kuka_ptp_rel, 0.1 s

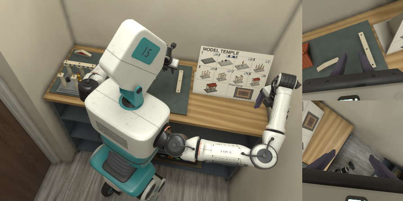R joints 124 70 -99 84 -86 111 -127, 442 -492 1119, 7 -6 -100, -64 -76 0, 128. L joints 80 23 -72 97 56 -101 79, 560 103 983, 42 11 -90, 23 -97 -1, 44. Torso joints 360. Base. Camera -369 -391 2030, 51 34 -79, 57 -82 2

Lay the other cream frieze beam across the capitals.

R: PTP_REL {A1 0.04, A2 0.00, A3 0.02, A4 0.10, A5 0.01, A6 0.05, A7 0.10}
L: PTP_REL {A1 -0.69, A2 -4.12, A3 -0.94, A4 -5.73, A5 -1.86, A6 1.15, A7 1.66}
